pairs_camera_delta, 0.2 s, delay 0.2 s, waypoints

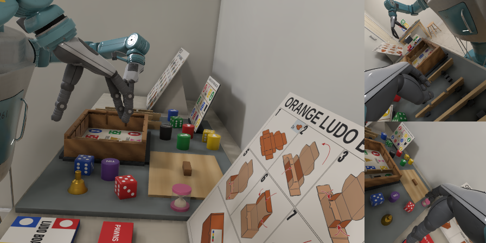R -163 -13 602, -10 96 26, 91 -2 42, 96, tips 15 -12 123, 21 106 124, 4 106 125. L -191 -69 1176, -11 96 25, -8 -26 96, 12, tips 16 -33 124, 21 -61 125, 4 -61 125. Base. Camera 347, 10 -96 -26

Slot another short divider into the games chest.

R: position x=+0 y=+0 z=+0 rotation rx=+0.2 ry=+0.0 rz=+0.2 | L: position x=-5 y=+34 z=+23 rotation rx=+0.7 ry=+0.1 rz=+0.2 grip=-1 thumb thumb_x=+0 thumb_y=+0 thumb_z=+0 index index_x=+0 index_y=+0 index_z=+0 middle middle_x=+0 middle_y=+1 middle_z=+0 | base forward=+0 left=+0 turn_left=+0.0
